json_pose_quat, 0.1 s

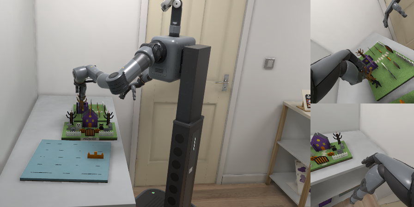R 430 -110 78, -10 52 -85, 99 2 -10, 96, tips 17 -13 122, 29 106 123, 6 107 125, -18 107 121. L 485 293 152, 8 -6 -100, -68 72 -10, 0, tips 16 -39 122, 24 -52 124, 6 -52 124, -14 -43 56. Base. Camera -811 1639 764, 47 -82 -32, -85 -52 9
{"right": {"position": [0.430, -0.110, 0.078], "rotation": [0.229, -0.682, -0.677, -0.154], "gripper": 0.096, "thumb": [0.017, -0.013, 0.122], "index": [0.029, 0.106, 0.123], "middle": [0.006, 0.107, 0.125], "ring": [-0.018, 0.107, 0.121]}, "left": {"position": [0.485, 0.293, 0.152], "rotation": [0.026, -0.369, 0.928, -0.041], "gripper": 0.000, "thumb": [0.016, -0.039, 0.122], "index": [0.024, -0.052, 0.124], "middle": [0.006, -0.052, 0.124], "ring": [-0.014, -0.043, 0.056]}, "base": [0.000, 0.000, 0.000]}

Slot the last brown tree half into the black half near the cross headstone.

{"right": {"position": [0.431, -0.110, 0.078], "rotation": [0.228, -0.683, -0.677, -0.154]}, "left": {"position": [0.484, 0.293, 0.144], "rotation": [0.024, -0.369, 0.928, -0.041], "thumb": [0.020, -0.063, 0.111], "index": [0.023, -0.037, 0.116], "middle": [0.006, -0.040, 0.117], "ring": [-0.013, -0.043, 0.056]}}
